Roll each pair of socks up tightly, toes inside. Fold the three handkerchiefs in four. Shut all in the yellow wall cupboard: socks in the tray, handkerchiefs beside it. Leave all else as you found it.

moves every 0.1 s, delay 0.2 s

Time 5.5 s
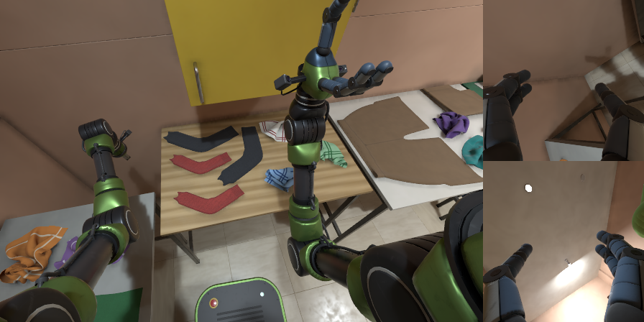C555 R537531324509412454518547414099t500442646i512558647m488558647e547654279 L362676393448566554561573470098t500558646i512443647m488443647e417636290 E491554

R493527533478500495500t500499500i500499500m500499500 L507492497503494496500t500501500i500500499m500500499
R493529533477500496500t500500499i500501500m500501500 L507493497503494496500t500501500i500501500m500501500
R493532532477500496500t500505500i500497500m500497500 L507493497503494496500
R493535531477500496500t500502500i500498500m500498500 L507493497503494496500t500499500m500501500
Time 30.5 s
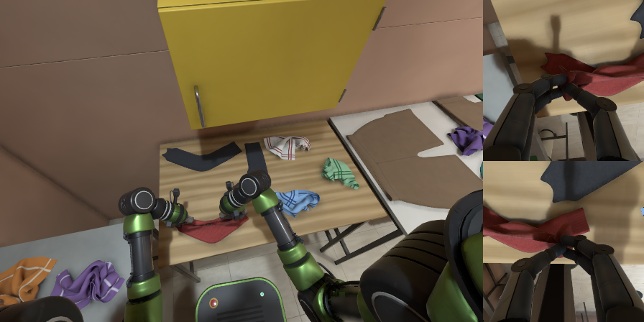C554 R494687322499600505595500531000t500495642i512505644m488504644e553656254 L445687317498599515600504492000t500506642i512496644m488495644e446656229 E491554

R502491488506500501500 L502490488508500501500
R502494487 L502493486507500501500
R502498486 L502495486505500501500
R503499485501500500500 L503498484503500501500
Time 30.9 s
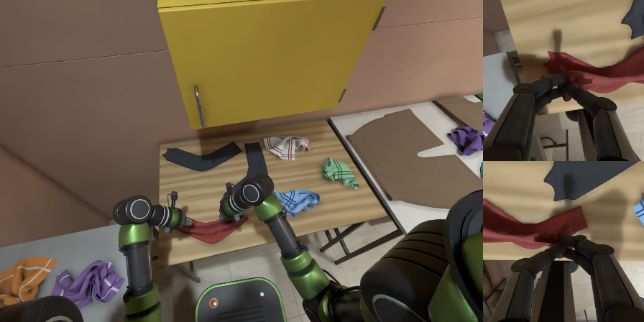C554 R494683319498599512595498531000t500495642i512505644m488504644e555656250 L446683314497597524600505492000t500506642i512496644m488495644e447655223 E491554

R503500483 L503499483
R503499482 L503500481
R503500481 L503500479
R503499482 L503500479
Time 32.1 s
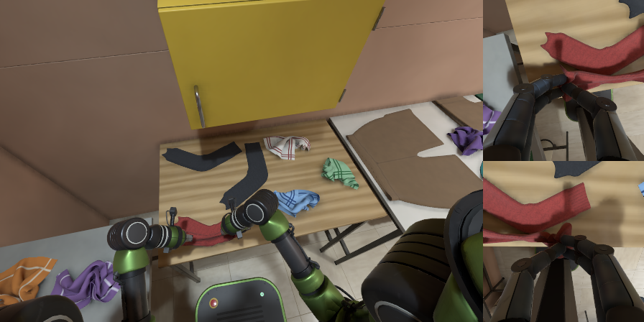C554 R492684309498599514595498531000t500495642i512505644m488504644e560656242 L444683303496596527599507492000t500506642i512496644m488495644e448653209 E491554

hold
R499500500 L500500500
L500501500
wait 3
R501503500 L500503500
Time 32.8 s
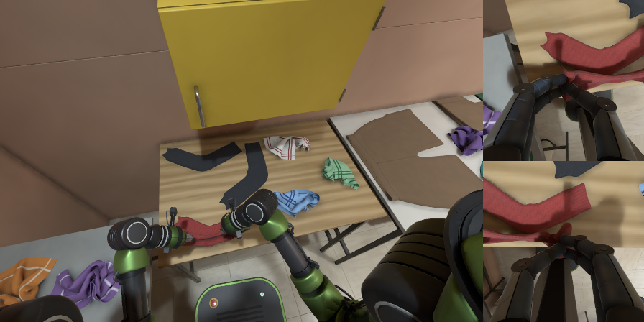C554 R492684310498599514595498531000t500495642i512505644m488504644e559656243 L444684304496596527599507492000t500506642i512496644m488495644e448653209 E491554

R501507500 L500506500499500500500
R501510501499500500500 L500509501
R500511502 L500511502498500500500
R500511503499500500500 L499511504498500499500
R500511504499500500500 L499511504498500499500
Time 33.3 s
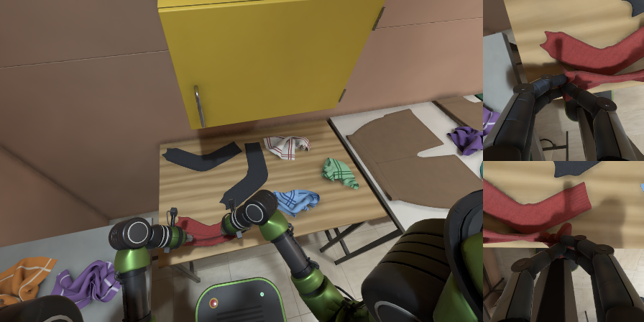C554 R492685310498599513595498531000t500495642i512505644m488504644e560656242 L444685304496596526600506493000t500506642i512496644m488495644e448653209 E491554

R500510505499500500500 L499510505498500499500
R499510506498500500500 L499510506497500500500
R499509507 L499510508497500500500
R499509509498500499500 L499509510497500500500
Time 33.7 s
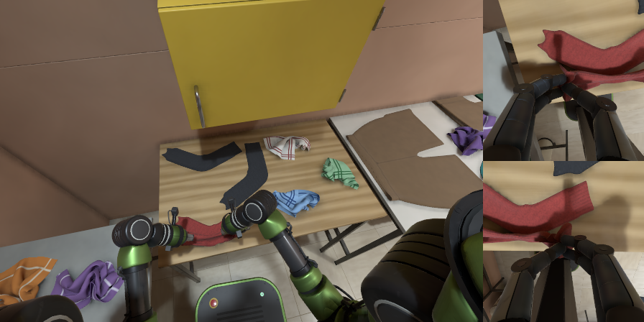C554 R492689311498599512595498531000t500495642i512505644m488504644e559656243 L444689305497597524600505492000t500506642i512496644m488495644e447653211 E491554

R499509510 L499509512497500499500
R498508512498500500500 L498508513497500499500
R498508512498500500500 L498508513497500499500
R498508513498500500500 L498508513497500500500
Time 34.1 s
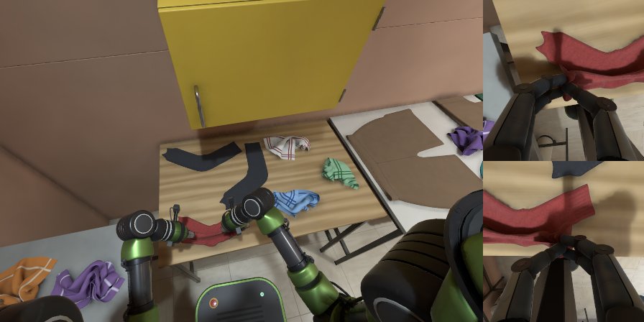C554 R492692314498600510595498531000t500495642i512505644m488504644e557657245 L443693308497598520600505492000t500506642i512496644m488495644e446655216 E491554

R498508512 L498509512497500500500
R499509512498500499500 L498508512497500500500
R499509511 L498509511496500499500
R499509511498500500500 L499508511496500499500
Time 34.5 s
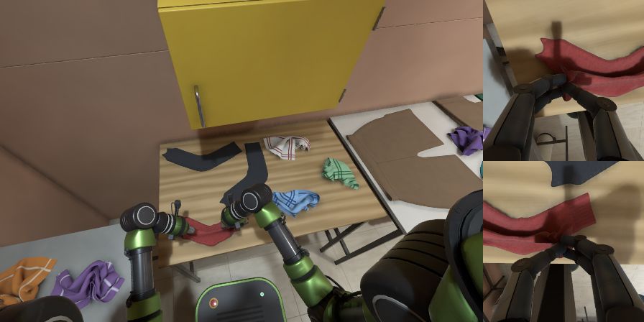C554 R494694316498600507595499531000t500495642i512505644m488504644e558656247 L446694311497599517600504492000t500506642i512496644m488495644e448655220 E491554

R499509510498500500500 L499508511496500499500
R498508510497500500500 L499508511496500500500
R498508509 L498508510497500500500
R499508508498500499500 L498507510497500500500
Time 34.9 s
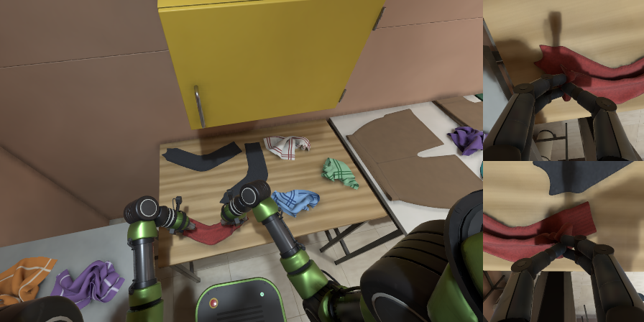C554 R494697320499600505595499531000t500495642i512505644m488504644e555656250 L446697315498599512600503492000t500506642i512496644m488495644e447656226 E491554

R499508508498500499500 L499508509497500499500
R499508508 L499508508
R499508507498500500500 L499508507498499499500
R499507506 L499507506498499500500
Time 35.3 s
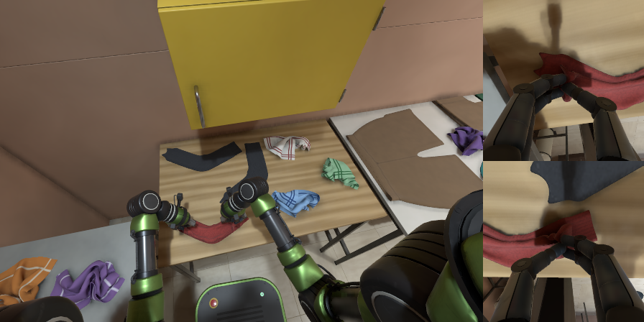C554 R493700323500600502595500531000t500495642i512505644m488504644e553656254 L445700318499600508600502492000t500506642i512496644m488495644e445656231 E491554

R500504504 L499504504
L500502502
hold
hold
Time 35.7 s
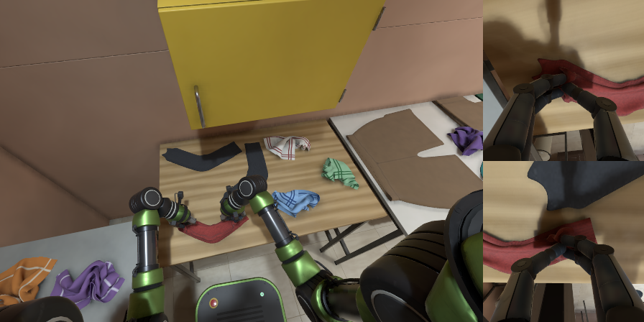C554 R493703325500600500595500531000t500495642i512505644m488504644e552656256 L445703320499600506600501492000t500506642i512496644m488495644e445656234 E491554

hold
R500500499
Rt500522487i500482491m500482491 Lt500478486i500517491m500518491
Rt500517491i500486494m500487494 Lt500483491i500513494m500514494
R501501499t500514493i500489495m500489495 L500500499t500485492i500511495m500512495
Rt500509496i500493497m500493497 Lt500489495i500507497m500508497
Rt500499500i500502500m500502500 L499501499t500500501i500498500m500499500
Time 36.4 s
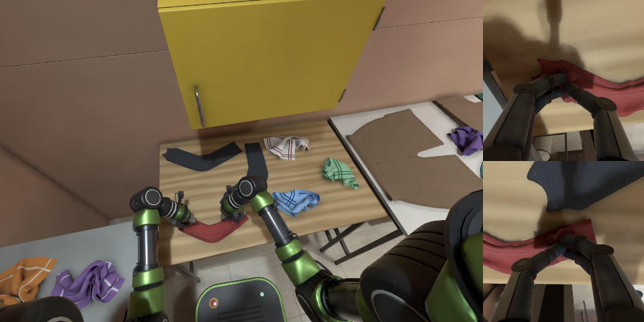C554 R493703326500600500595500531000t500495642i512505644m488505644e552656256 L445703321499600506600501492000t500506642i512496644m488494644e445656235 E491554

R501500500t500492503i500507502m500507502 Lt500507503i500492502m500493502
R501500500t500490503i500508502m500508502 Lt500509503i500491502m500492502
R501500500t500491503i500507502m500507502 Lt500508503i500492502m500493502
Rt500494501i500505501m500505501 Lt500505501
